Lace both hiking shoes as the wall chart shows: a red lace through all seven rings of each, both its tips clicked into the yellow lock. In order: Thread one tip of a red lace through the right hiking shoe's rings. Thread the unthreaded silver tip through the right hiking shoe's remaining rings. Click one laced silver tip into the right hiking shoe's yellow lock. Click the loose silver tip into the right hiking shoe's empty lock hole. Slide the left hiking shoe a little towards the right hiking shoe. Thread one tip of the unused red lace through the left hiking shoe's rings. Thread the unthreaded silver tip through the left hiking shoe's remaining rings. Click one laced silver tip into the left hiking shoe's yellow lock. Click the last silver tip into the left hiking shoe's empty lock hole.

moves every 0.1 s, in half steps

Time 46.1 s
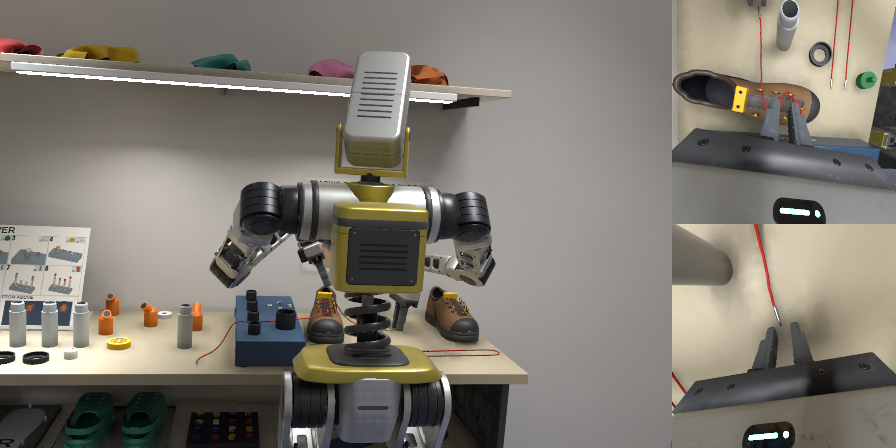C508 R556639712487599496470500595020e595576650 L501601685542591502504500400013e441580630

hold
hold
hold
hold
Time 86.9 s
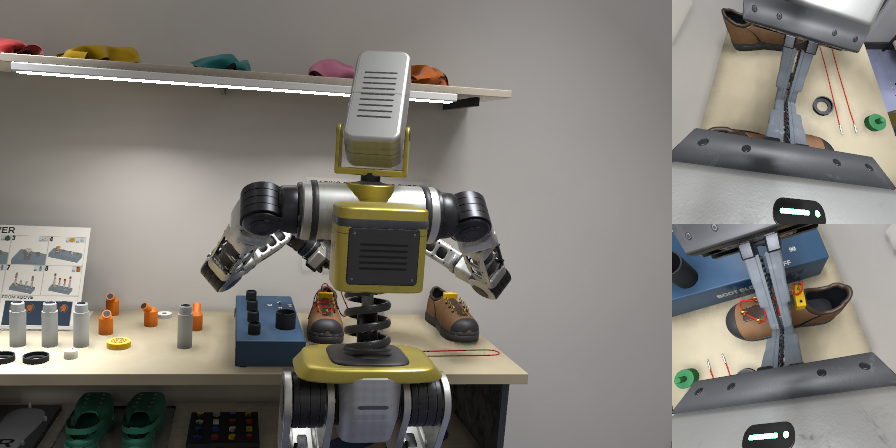C508 R517601693438577513499483598004e604581642 L515598692579561512501517401004e436582626

R500500500500500500509
hold
hold
R500500500500500500537
R507506499500502500500 L500500500501500502500
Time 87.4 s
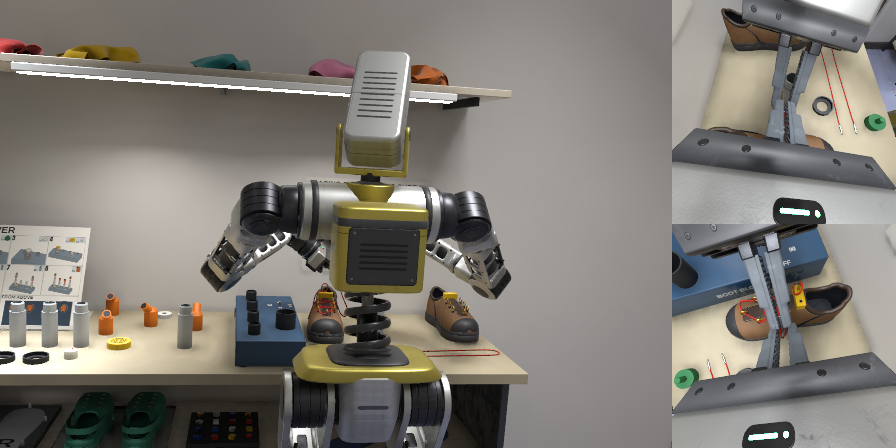C508 R517601693438577513499483598013e604581642 L515598692579561512501517401004e436582626

R517514499500504500500 L500500503500500503500
R516514498498520501500 L493504511497498518500
R505506496495540504500 L483508521493498536500
R494500492494550505500 L478508527492496545500
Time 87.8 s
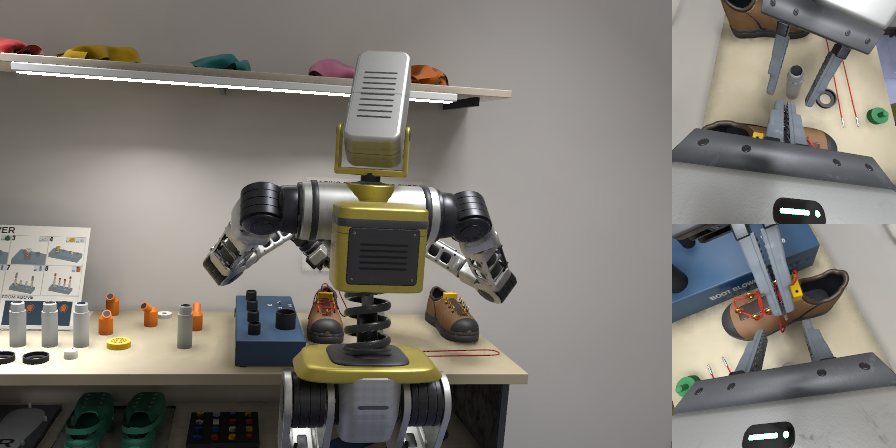C508 R520603692440577521515484598050e606584638 L513598695569571510500515401004e437578630

R490498490494554505500 L477508529492496547500
R490498490492554506500 L477508529492496550500
R491498492493554508500 L476508527492494550500
R487500493495552507500 L477508523492494545500
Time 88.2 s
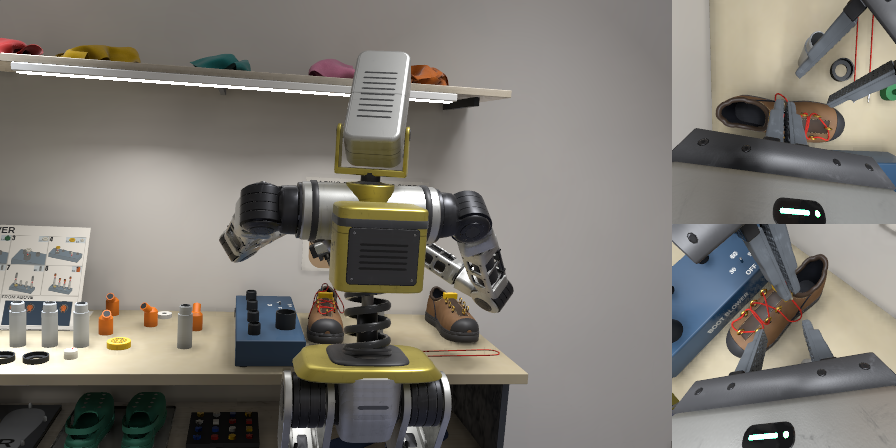C508 R518603691448576539549489587050e603589635 L509600700542590507499508400004e445565640

R483500495495552507500 L480508516494496541500
R476504502495554507500 L485512510495498535500
R469506507496554508500 L489514506496498527500
R465508510498554507500 L491516502496498524500
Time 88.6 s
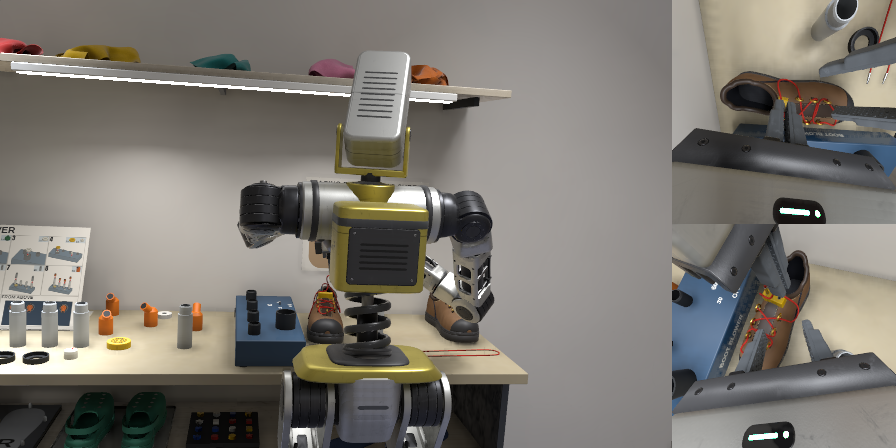C508 R512603690465575556583496556050e590595633 L505603703512599502500502400004e455558645

R463508509498552507500 L493514501496498524500
R475504507499538506500 L496510501498498517500
hold
hold
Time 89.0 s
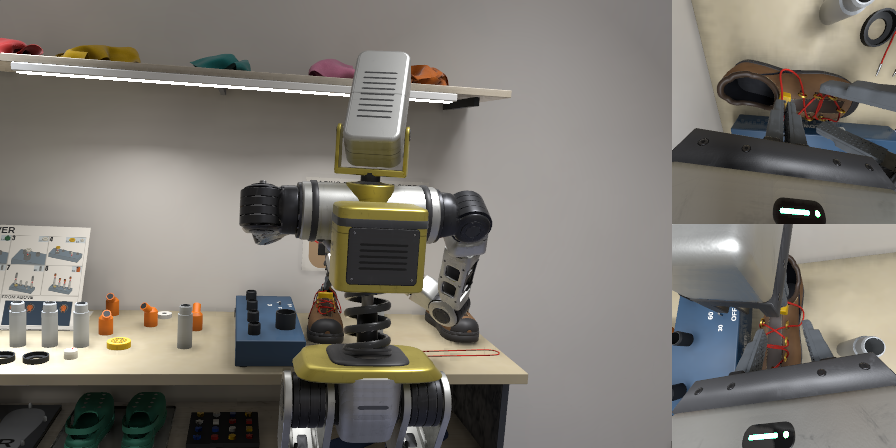C508 R507604692479574563595500532050e577598633 L504605704500600501502501400004e460556646

R500500500
hold
hold
hold
L499508498
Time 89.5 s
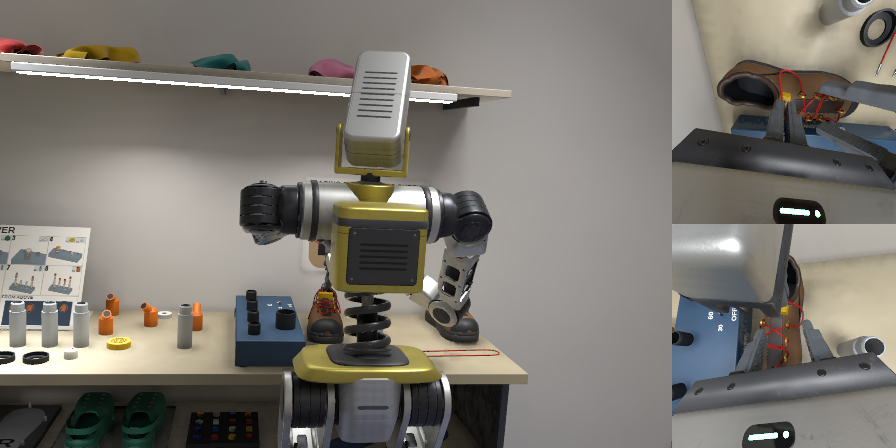C508 R507604692478574563595500532050e577598633 L504605703501600501502501400004e460556646

L498514497
L497516500
L498516501
hold
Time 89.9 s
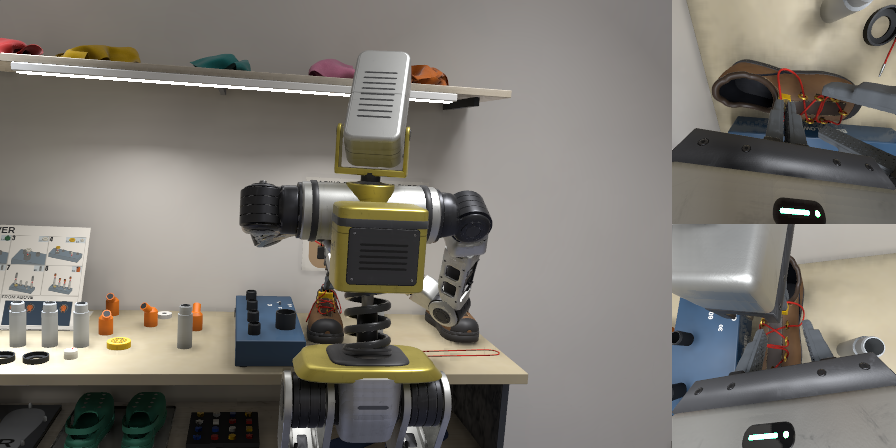C508 R507604691478574563595500532050e577598633 L503608703501600501502501400004e460558645

L500506500
L500506500
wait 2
L500512500
L500516500
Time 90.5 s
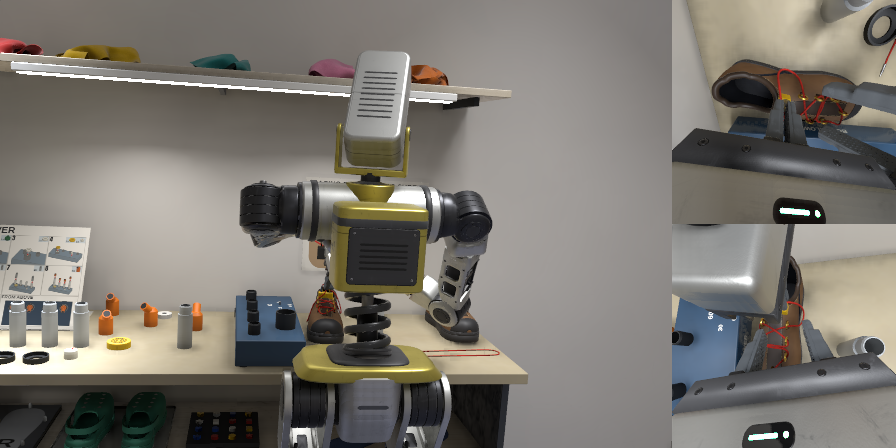C508 R507604691478574563595500532050e577598633 L503608703501600501502501400004e459558645

L500518500
L500520500
L500514500
hold
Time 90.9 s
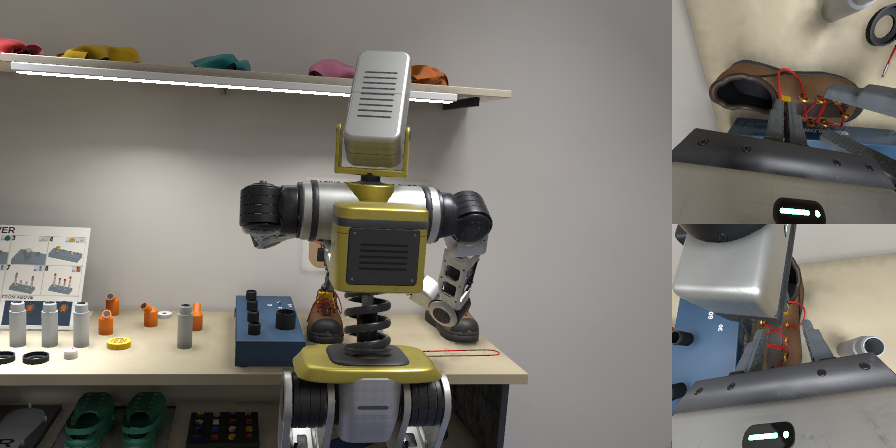C508 R507604691478574563595500532050e577598633 L503610703501600501501501400004e460558645

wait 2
L500508500498498501512
L500504500
L500502500
R500498500 L500494500
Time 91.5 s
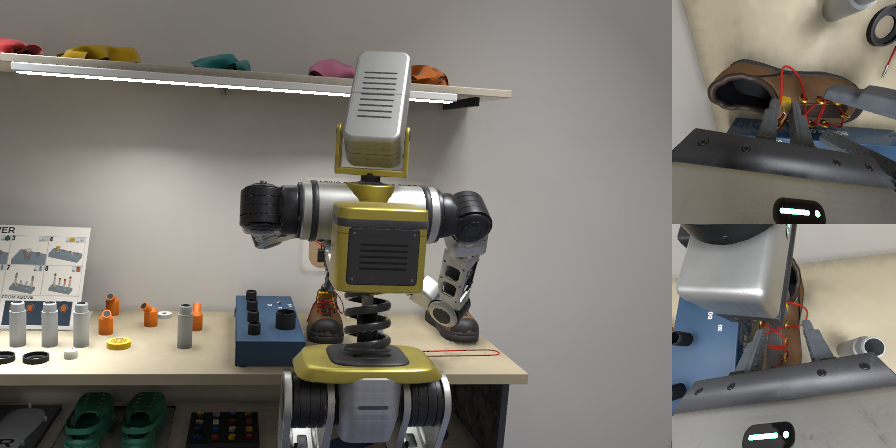C508 R507604692478574563595500532050e577598633 L503610703500600500502500400016e460558645

R503494500499492498500 L499472498
R506490501496482498463 L495452497500496500516
R507490499496480498500 L478462485500472500500
R507490499497480500500 L459484468499446498500
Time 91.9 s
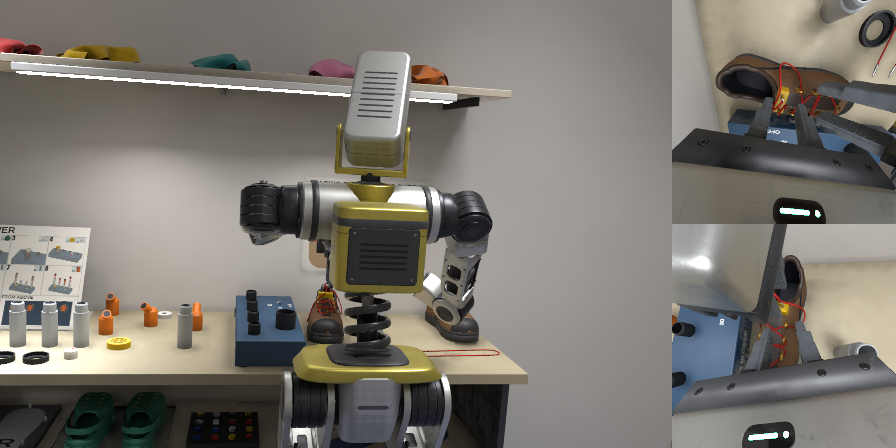C508 R508603692474576560592500540033e580596634 L502603702500600500506500400032e456557645

R507490499496480498500 L449498462499434498500
R508488501496478498500 L448502460500432500500
R508488501496478498500 L449502459500432500500e437522476
R509490498496478498500 L449500459500432500500e433504477
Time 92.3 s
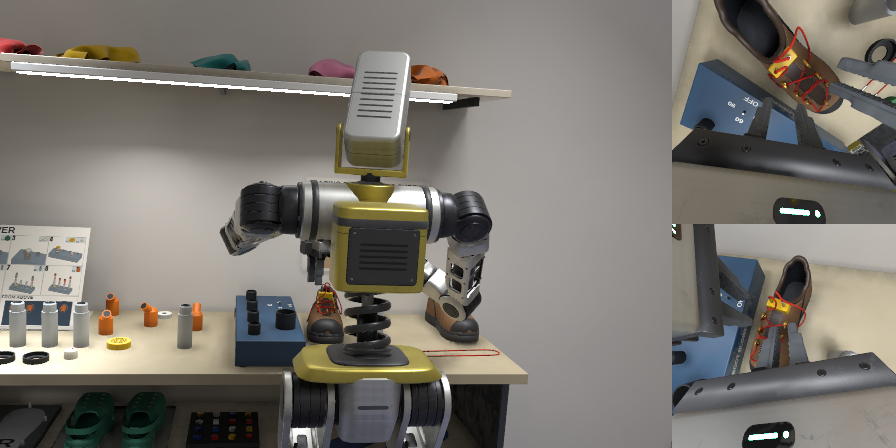C508 R510600692465578552583500556013e585594636 L490602693500600501558500419032e442563640

R509488498496474495500 L448500457498432501500e430488477
R510486500496472495500 L449500456498432501500e435490473
R512488498495472497500 L451500457499432498500e438490470
R513488500495472497500 L452502456499432498500e443496467
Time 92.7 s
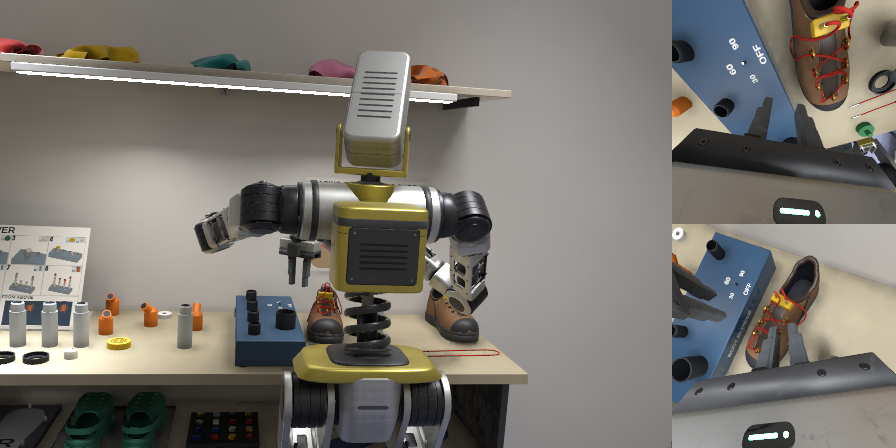C508 R512597691457581541569500572013e589591639 L479602683500600501591500459032e427561634

R514490499496472495500 L452500456500432500500
R513492497498472494500 L452500456500432500500e449500462
R515492496496472495500 L451500455499432498500e448490460
R515494496496472495500 L451500455499432498500e451492457
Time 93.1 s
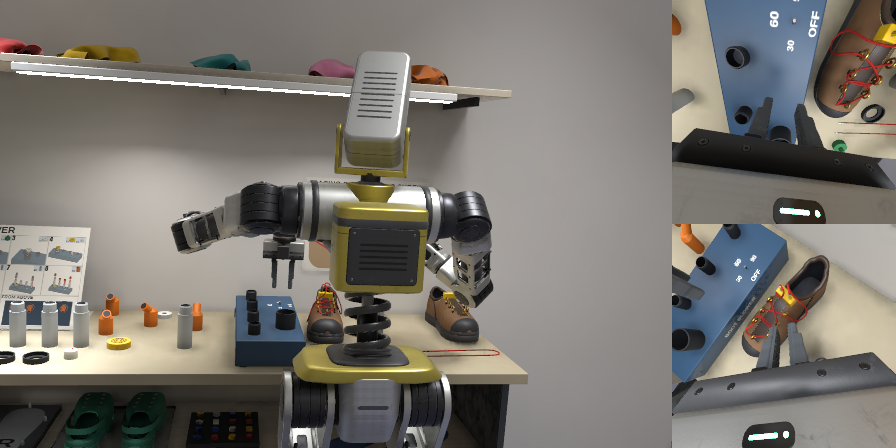C508 R515595691453583529552500585013e593587642 L468602673500600501600500510032e415561625

R512496496498472494500 L455502454498432501500
R507496497498472494500 L457502452498432501500
R505496496499472496500 L459500451500434500500
R501498494499472496500 L460500447500434500500
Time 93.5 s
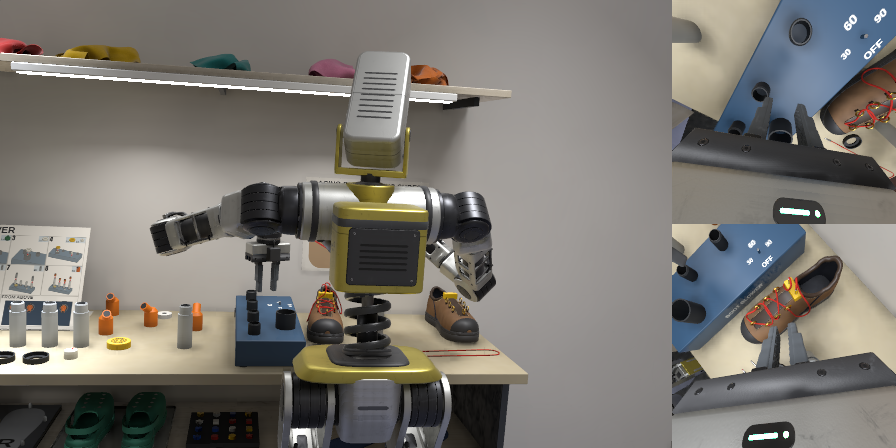C508 R517594690451586517532500595013e595584645 L458603662500600501582500557032e406561614

R497498493498472494500 L462502446499432498500
R493498491498472494500 L462502446499432498500
R491498492499472493500 L462502446500432500500
R488500492499472493500 L465500446500432500500
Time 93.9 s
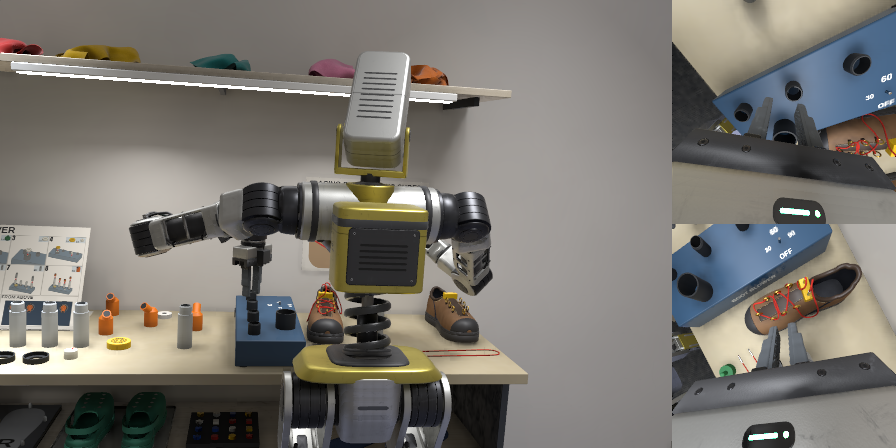C508 R516594688453588506511500599013e593580648 L450603650500600501542499591032e398559601

R485500491501472494500 L465500446498432501500
R485500491501472494500 L462502446498432501500
R485500491501472494500 L462502446500432500500
R487500493501474494500 L467502449500438497500
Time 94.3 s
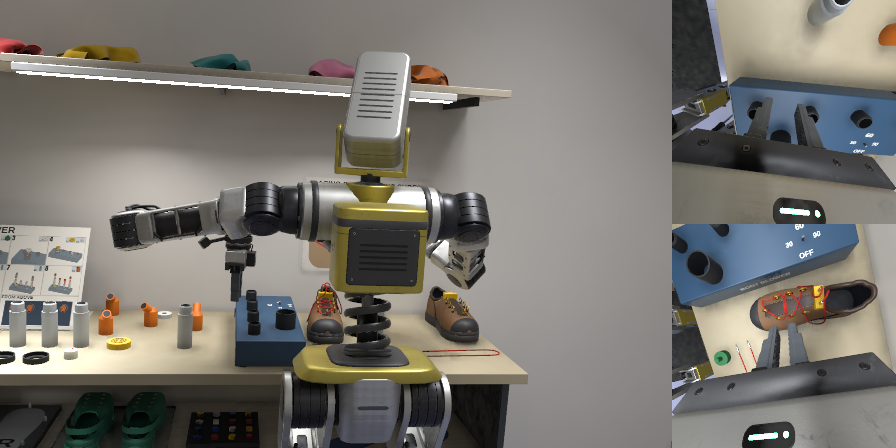C508 R513594686456590497492499600013e588577651 L443603639499600500498500600032e392553586

R493500495499484496500 L481500469499462498500
L493500491
hold
L500500500500500500500
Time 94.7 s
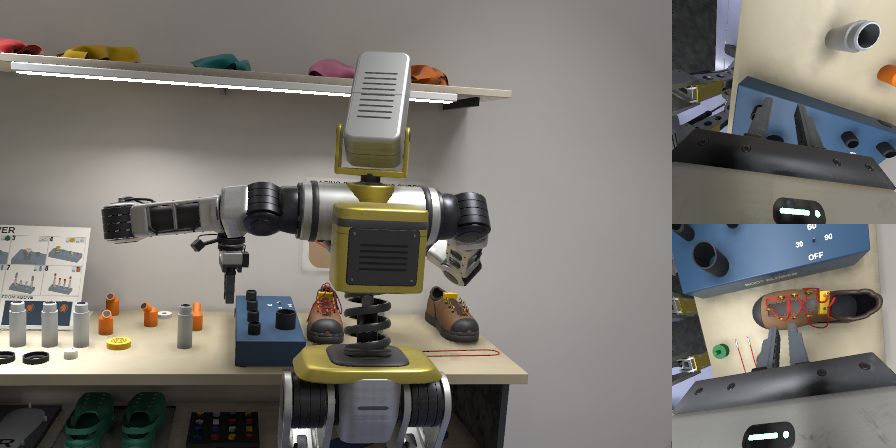C508 R512594686459591492482500598013e587576652 L439603634500600500475500597032e391549580

hold
hold
B497500494
B493500484
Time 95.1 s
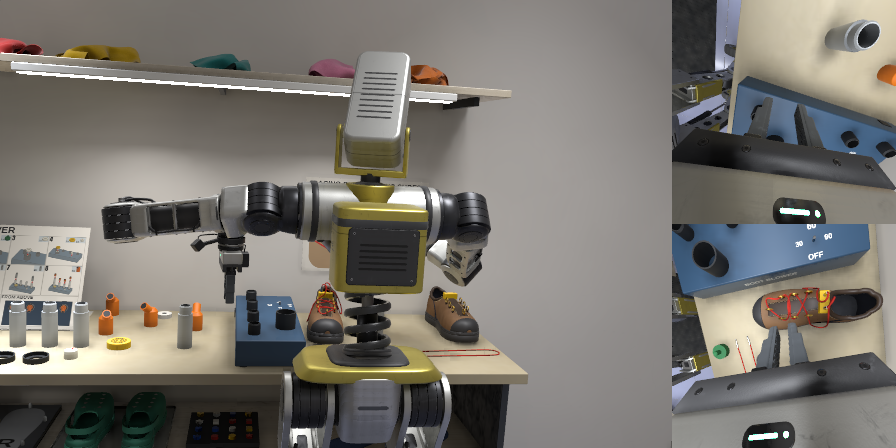C508 R512594685459591493483500598013e587576651 L440603634500600500475500597032e391549580

B488500473
L503500500 B483501462
B479501452
B475501443
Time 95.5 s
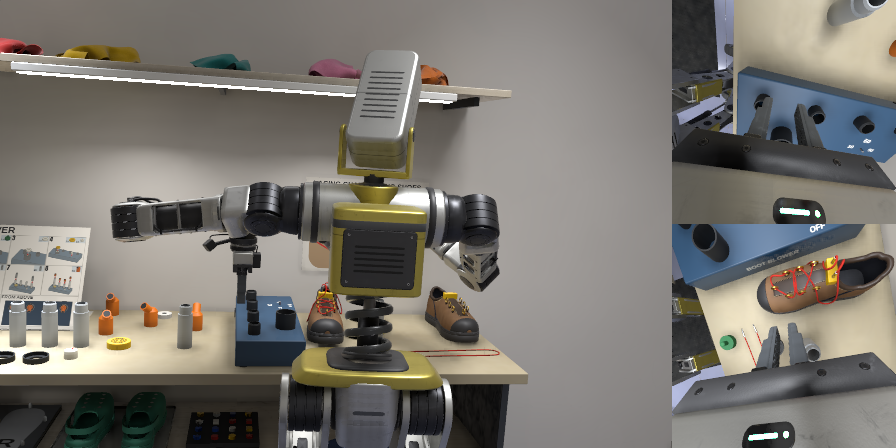C508 R526594679458591497494500600013e597576637 L448603636500600500486500599032e394550588

R502500499 B472501437
B469502431
L500500500 B468503427
B467503424
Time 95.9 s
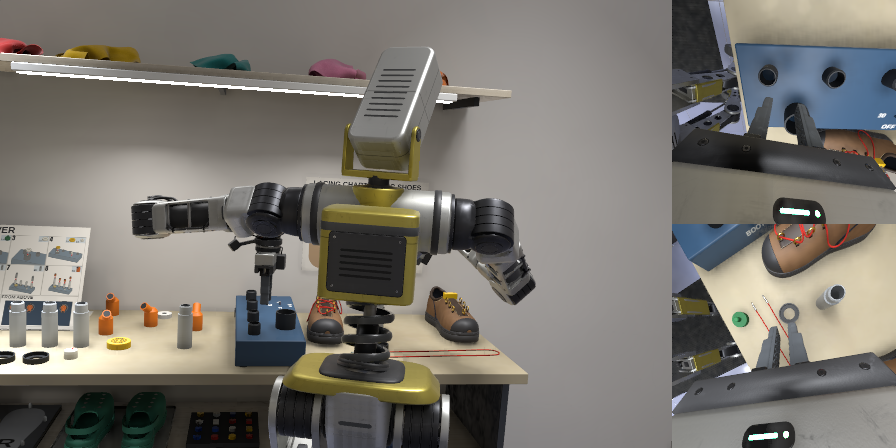C508 R550594662458591506515500599013e610576606 L464603636500600500507500600032e401550601

R500500500 B466502423
B467502424
B468502427
B470502431
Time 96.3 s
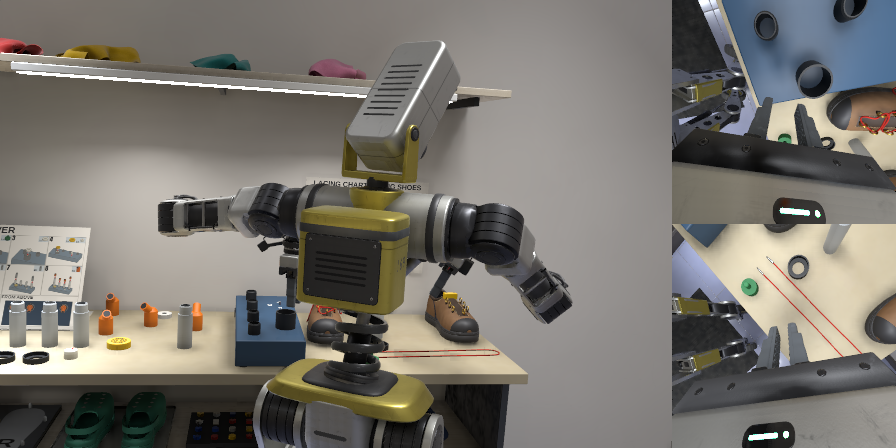C508 R571594637461591516537500593013e616576569 L482603633500600500530500595032e412550614

B472502437
B476502445
B480501453
R500500503 B484500463
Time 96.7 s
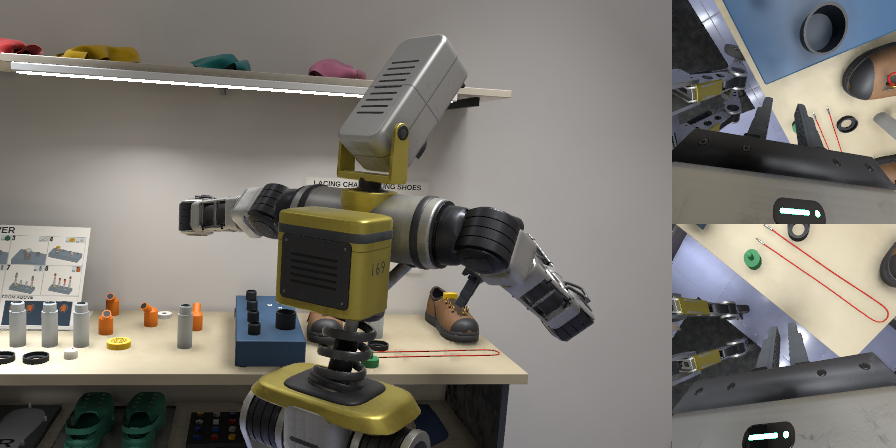C508 R582594617464591522553500585013e615576542 L494603628500600500546500589032e422550621

R500500503 B488500473
R498500501 L498500501 B493500484
R497500502 B498500493
L498500501 B504500494
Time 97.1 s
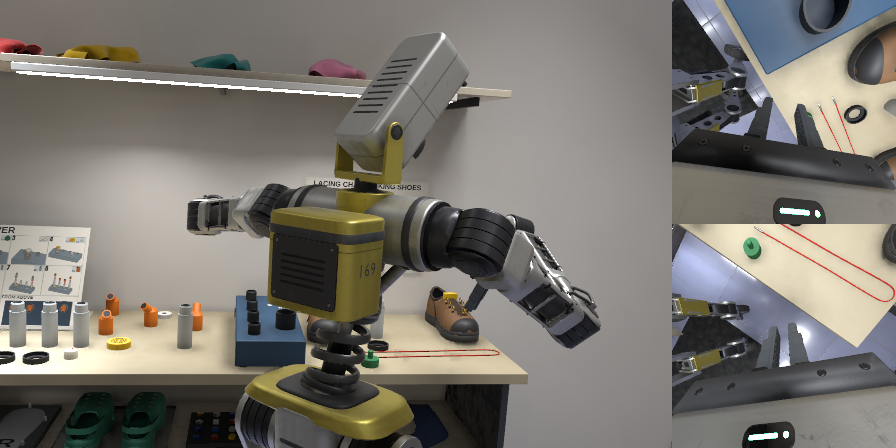C508 R585594610466591524558500582013e614576533 L498603626500600500551500586032e426549623

R501502502 B510500485
R503502500 B516500474
R504502499 B521499464
L503500500 B526499456
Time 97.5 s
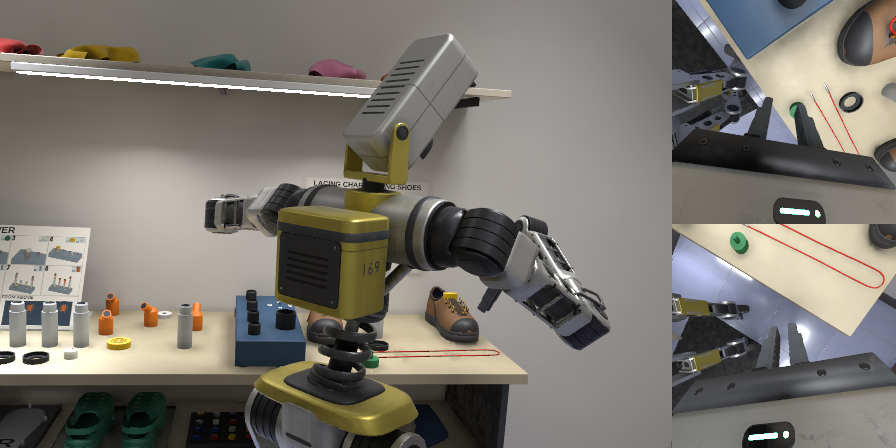C508 R595594609468591527564500577013e618576530 L509603631500600500558500582032e437549633

B531499447
B536498440
L503502500 B539497434
R502500499 B542497430
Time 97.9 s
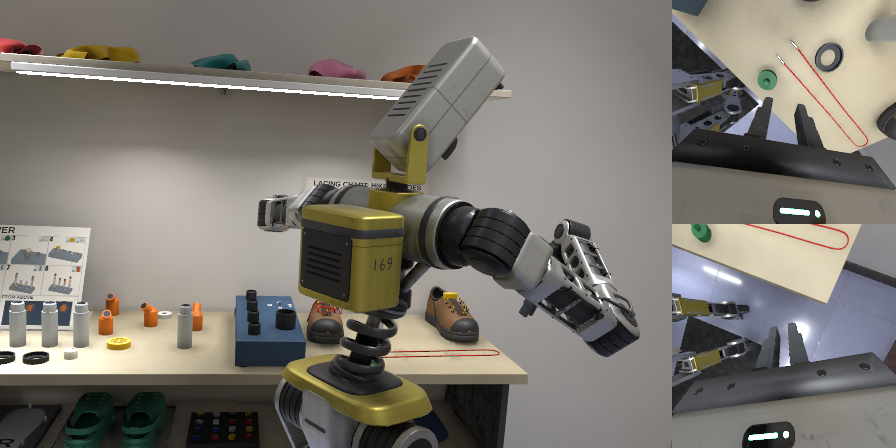C508 R620594604473591532576500564013e629576522 L540603641500600500571500570032e469550656

B544497426
B546497423
B546497421
B546496421
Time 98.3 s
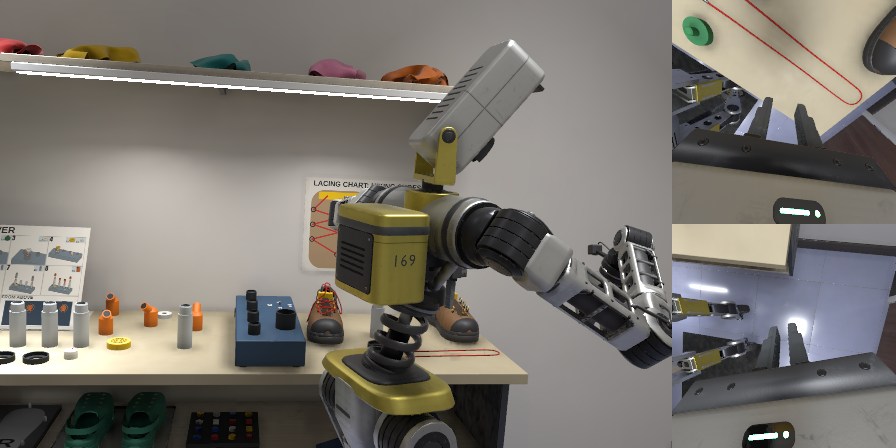C508 R650594590481591538589500545013e639576508 L581603645500600500586500551032e516550676

B546496423
B544497426
B542498429
B539498434
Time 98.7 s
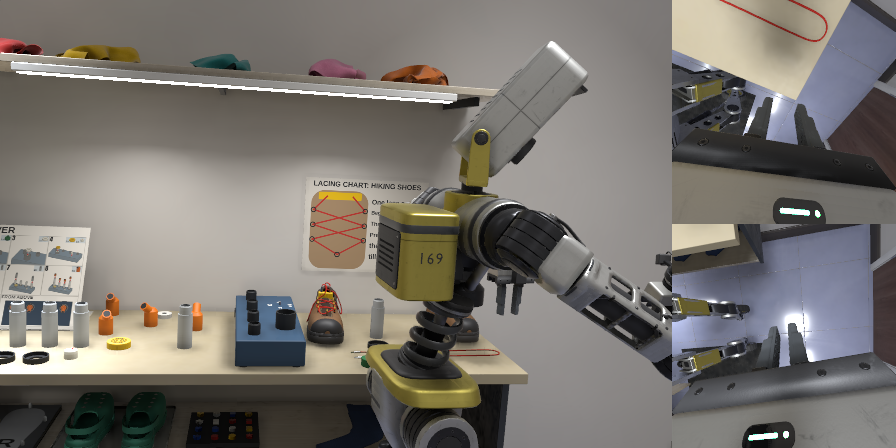C508 R673594572489591541597500525013e646576493 L616603640500600500595500533032e565550685

B535498441
B531498448
B527499455
B521499464
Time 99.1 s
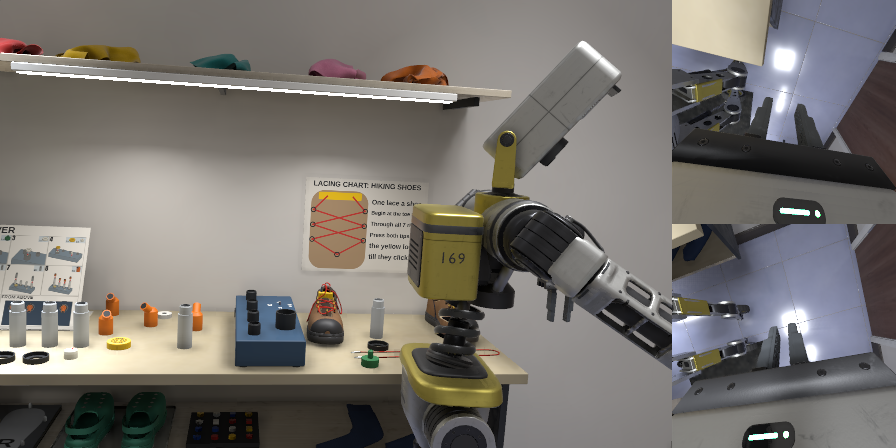C508 R691594551497591542600500506013e649576481 L648603629500600500599500514032e601550684

L498500501 B515499474
R498500501 B510500483
R500500503 L497498502
hold
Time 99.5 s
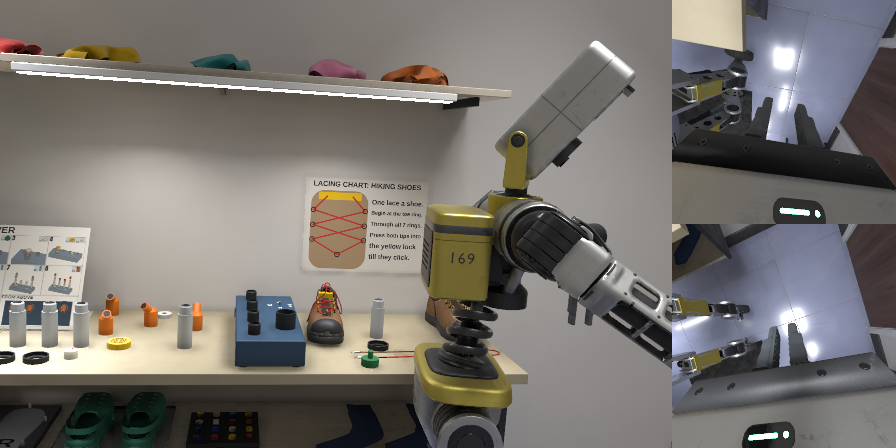C508 R695594545499591542600500501013e649576477 L657603625500600500600500508032e612549682

hold
hold
hold
R500500500
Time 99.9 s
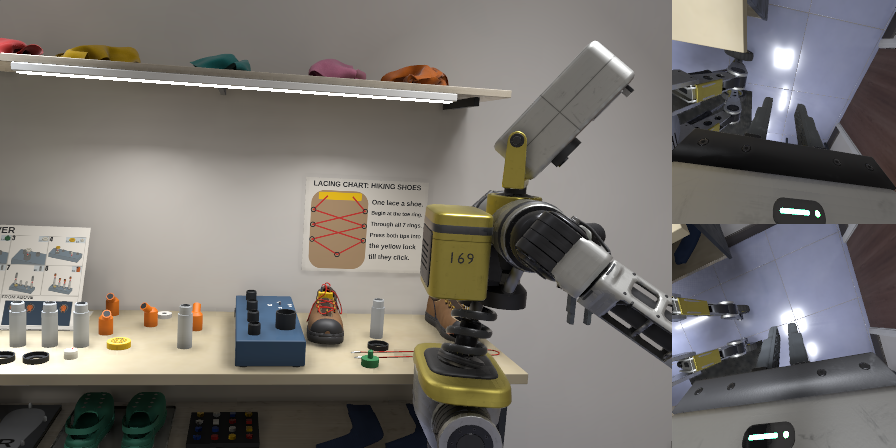C508 R695594545500591542600500501013e649576477 L656603625500600500600500508032e612549682

hold
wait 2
B500500503
B501500508
B503500514
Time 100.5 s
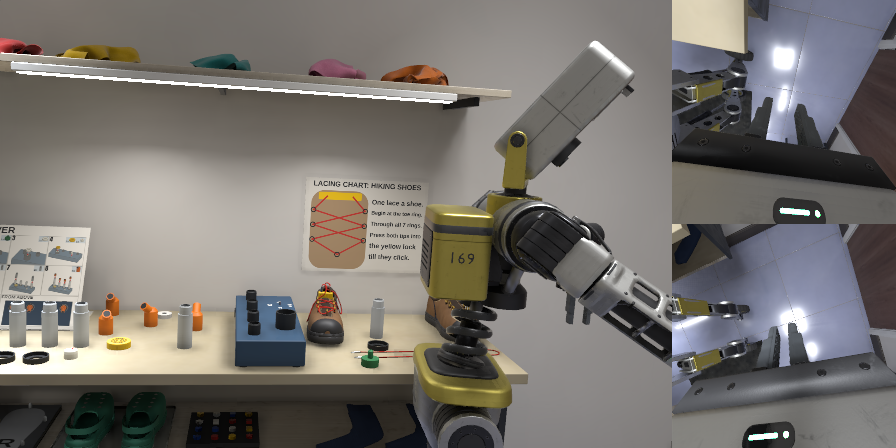C508 R695594546499591542600500502013e650576478 L656603626500600500600500509032e611549683

B505500520
R501500502 B506500526
L498500501 B506500532
B507500538
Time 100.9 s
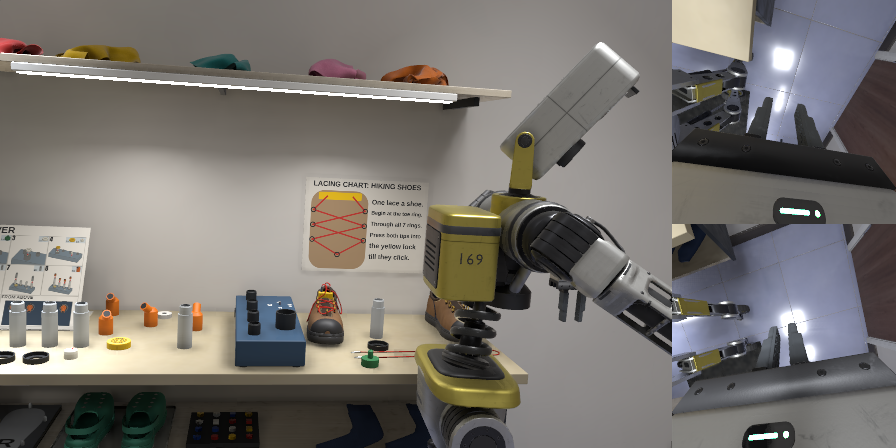C508 R698594556496591542600500510013e659576484 L652603632500600500599500517032e603549685

B509501543
B510501548
B511500553
R498500501 B512500558
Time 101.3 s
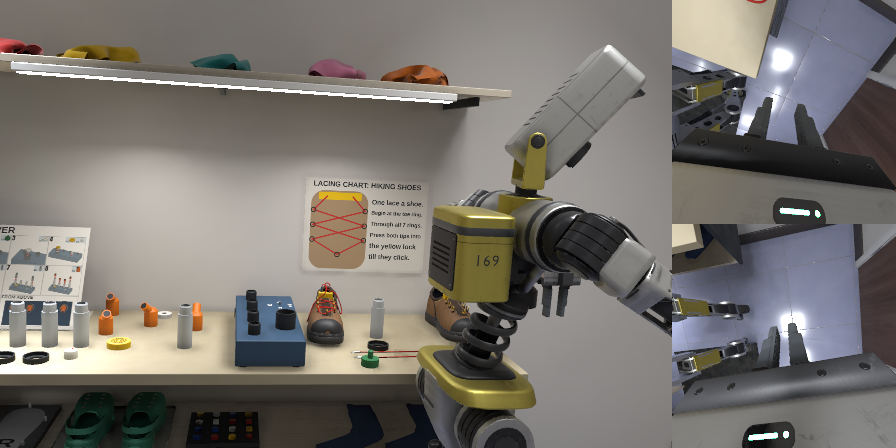C508 R701594573490591541597500524013e673576496 L645603642500600500595500531032e588549687

B513501562
B513501566
B514501569
L498500501 B515501572
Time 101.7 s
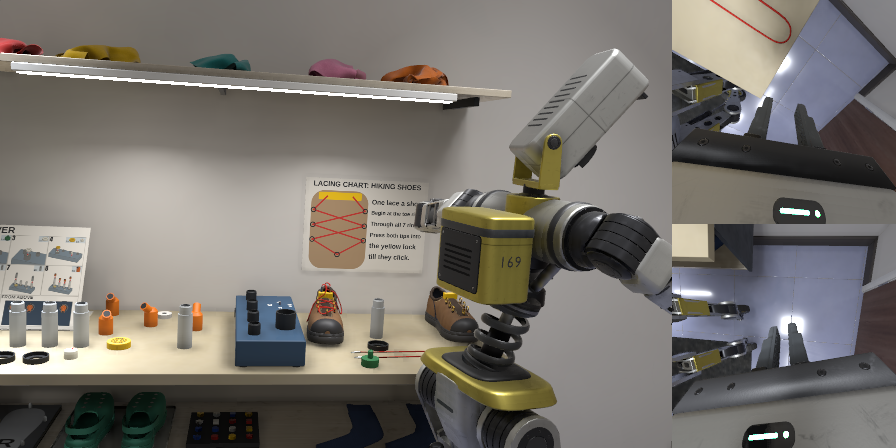C508 R701594598482591538590500543013e689576517 L632603654500600500587500550032e567549687

B515501575
R500500503 B516501578
B516501580
B516501582
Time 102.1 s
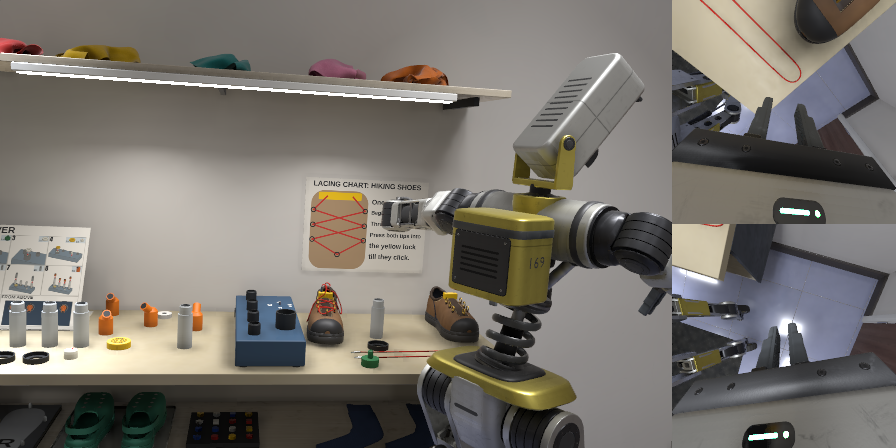C508 R694594627473591532577500564013e702576545 L614603665500600500572500569032e543549680

B517502583
B517502583
B517501583
B517501583
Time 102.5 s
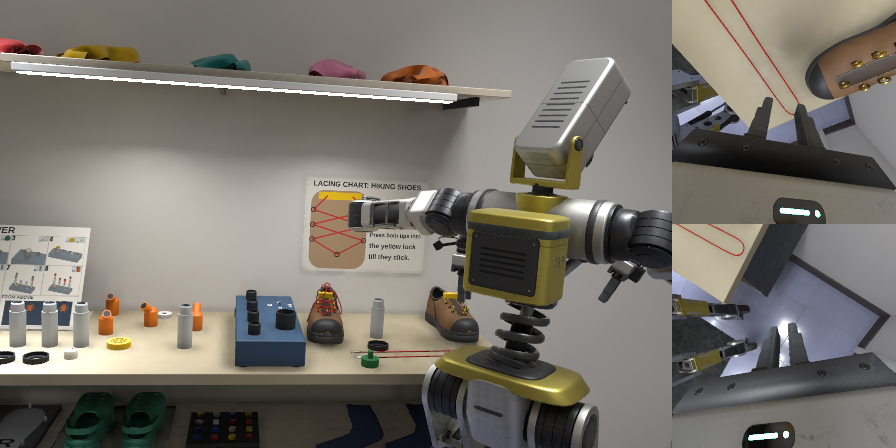C508 R680594655466591524558500581013e708576578 L592603671500600500552500585032e520549668

B517501583
B516501581
B516501579
B516501578
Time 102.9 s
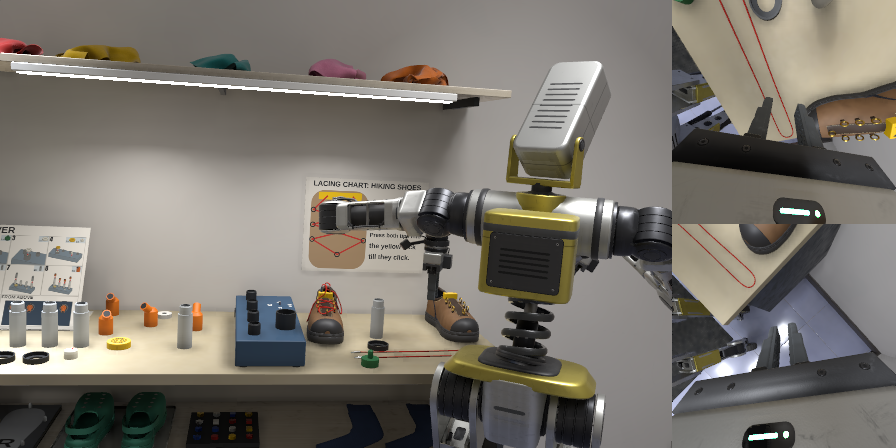C508 R659594678461591515536500593013e706576610 L570603671500600500529500596032e501549650

B516501576
B515501572
B514501569
R502500499 B513501566
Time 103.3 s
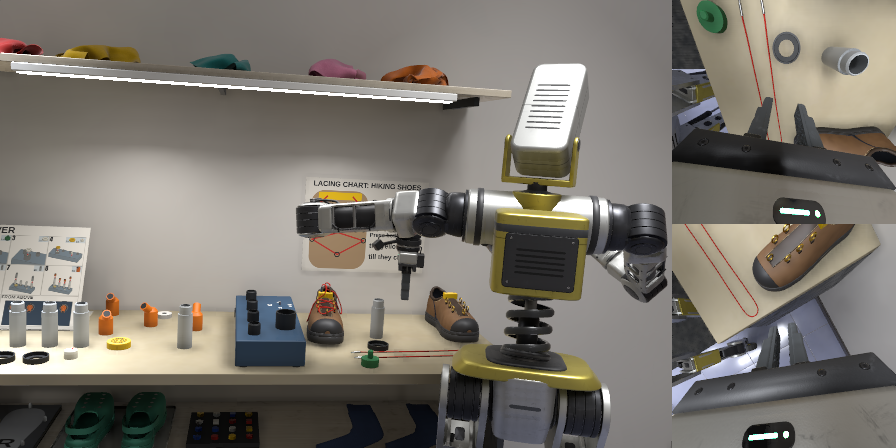C508 R636594693458591506514500599013e697576638 L551603667500600500507500600032e488549631

B512501562
B512501557
B511501552
B510500548
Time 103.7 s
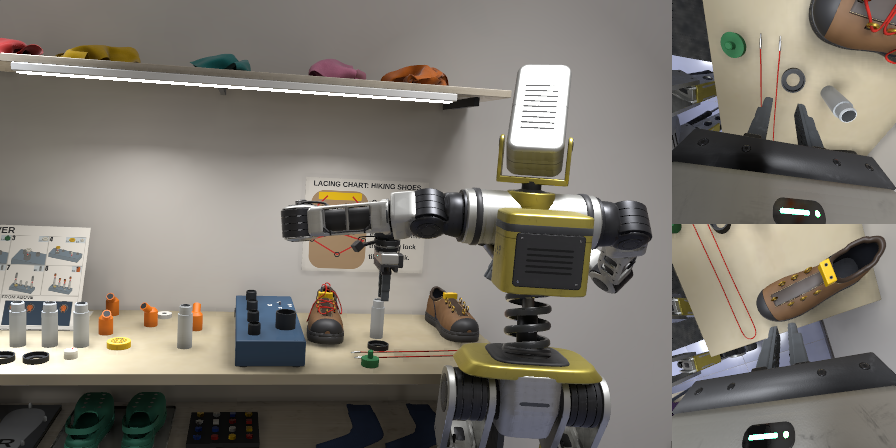C508 R616594701458591498496500600013e685576658 L537603660500600500489500599032e482549614

B508500543
B507500537
L501500502 B506500531
L501500502 B506500526
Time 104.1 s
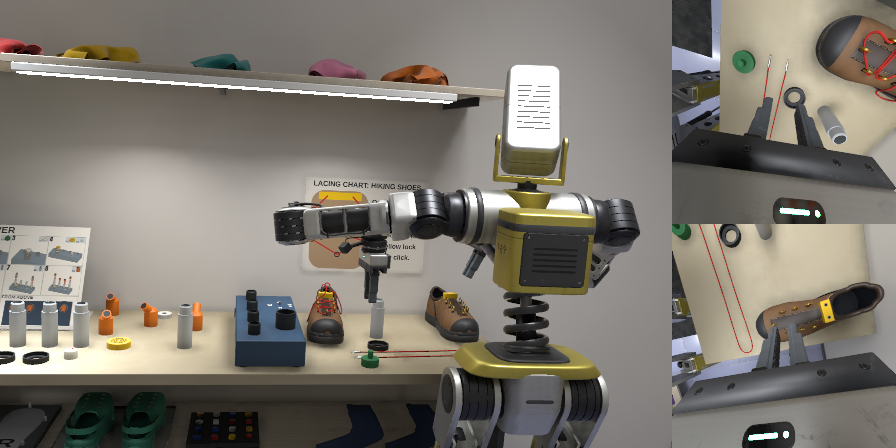C508 R602594705459591493484500599013e676576670 L528603655500600500477500597032e479549602

R503500500 B505500520
B503500514
B501500508
hold
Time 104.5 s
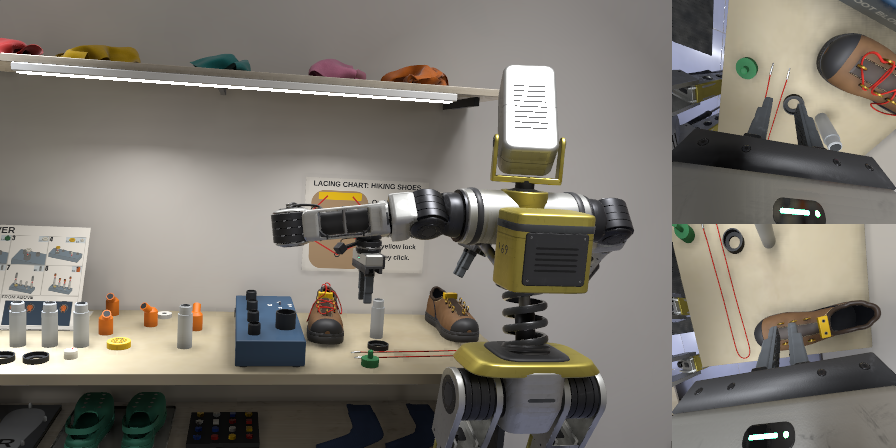C508 R597594706459591491480500598013e672576674 L525603652500600500473500596032e478549597

L501500502
L501500502
hold
hold
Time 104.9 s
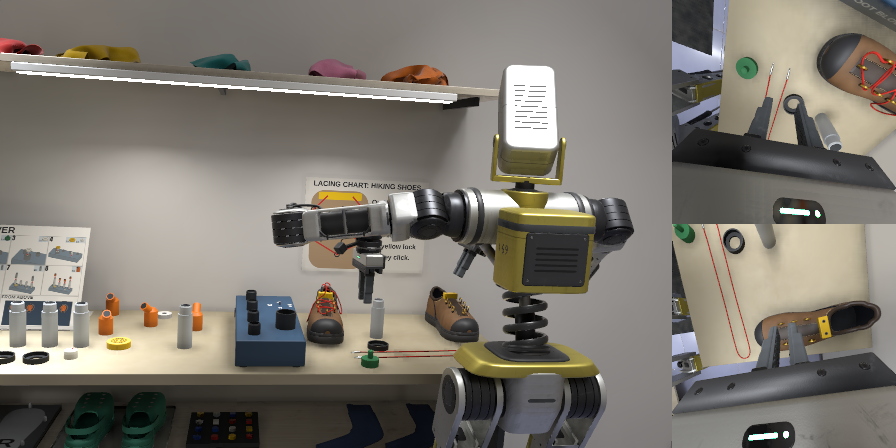C508 R597594706459591492480500598013e672576674 L526603652500600500473500596032e478549598

R499522531502498496516
R500546564501496492500
R499554575503496490500
R499552570503496490500
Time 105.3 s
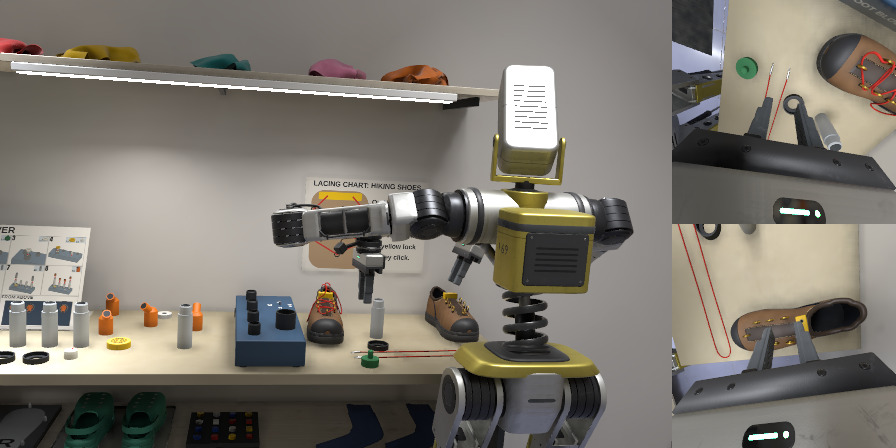C508 R596603719465593491477500597029e668574676 L525603652500600500473500596032e478549598

R500546548502498493500
R500540526
R500538510502500499500
R500536503
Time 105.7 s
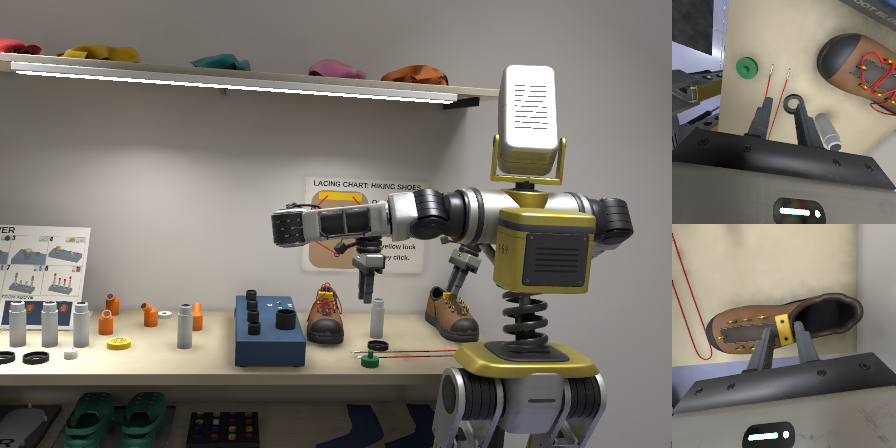C508 R597612724467594491476501597029e663573677 L526603652500600500473500596032e478549598

R498522501
hold
hold
R500498500500500500471
hold
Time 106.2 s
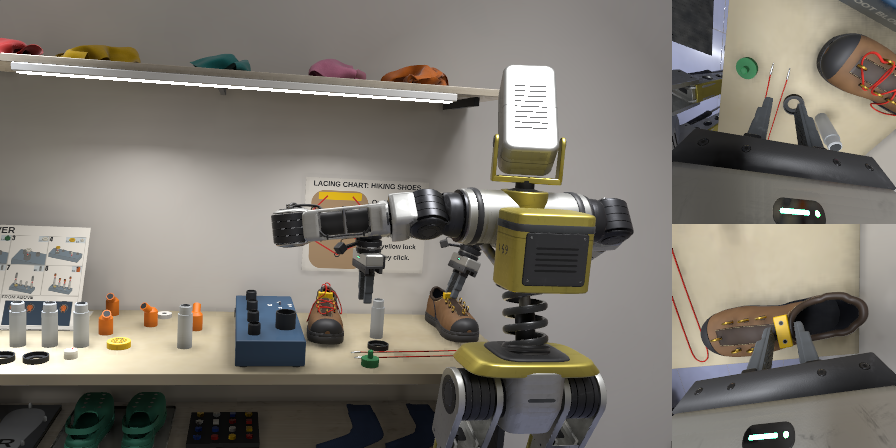C508 R596614724467594492476500597029e663574676 L525603652500600500473500596032e478549598

R500500500
hold
hold
hold
R496492498500506500500
